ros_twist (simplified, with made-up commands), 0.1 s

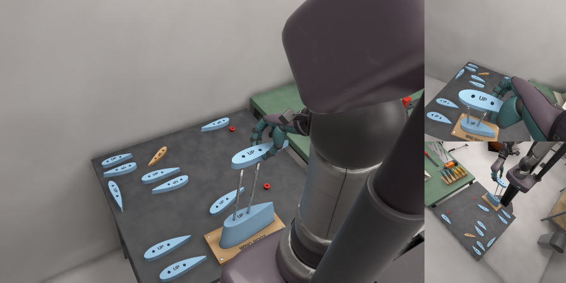R 337 -60 399, 2 34 -94, 100 -6 0, 28, tips 15 26 124, 24 69 125, 6 69 125, -10 43 56, -22 42 51. Base. Camera -131 371 1041, 60 -37 -71, -48 -88 4

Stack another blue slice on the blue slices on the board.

twist: {linear: {x: -0.014, y: 0.009, z: -0.023}, angular: {x: 0.00, y: 0.00, z: 0.00}}
gripper: {position: 0.013}
thumb: {thumb_x: 0.000, thumb_y: 0.000, thumb_z: 0.000}
index: {index_x: 0.000, index_y: 0.000, index_z: 0.000}
middle: {middle_x: 0.000, middle_y: 0.000, middle_z: 0.000}
ring: {ring_x: 0.000, ring_y: 0.000, ring_z: 0.000}
little: {little_x: 0.000, little_y: 0.000, little_z: 0.000}
cmd_vel: {linear: {x: 0.000, y: 0.000}, angular: {z: 0.00}}
